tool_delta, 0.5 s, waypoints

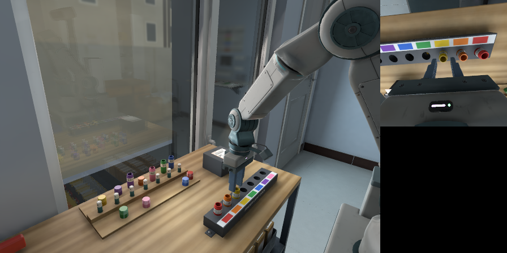R 159 406 595, 0 100 0, -67 0 -74, 34. Base. Camera 485, 1 33 94, 100 -2 0

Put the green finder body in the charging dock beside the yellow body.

R403511465500497500500 B500500500
